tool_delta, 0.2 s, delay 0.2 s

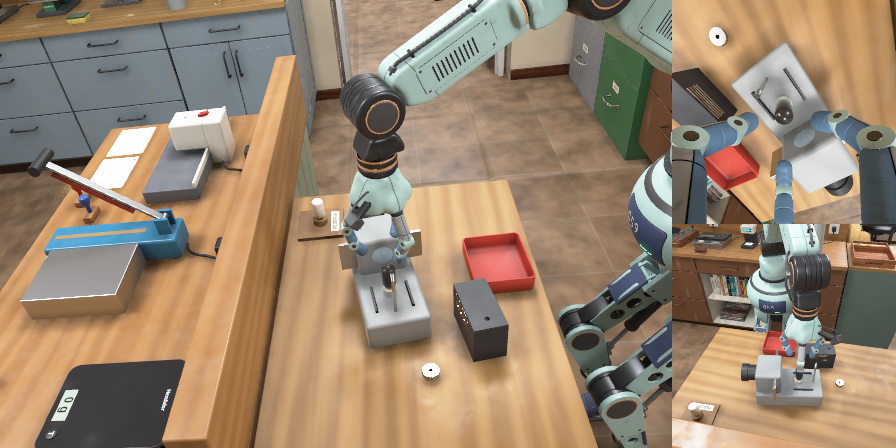R -1 624 734, -1 100 0, -53 -1 85, 58, tips 0 -36 147, 32 18 147, -32 19 147. Base. Camera 1594, -8 61 79, 99 13 0

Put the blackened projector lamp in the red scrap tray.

R500500515500500500481t500510500i491495500m508495500 B500500500
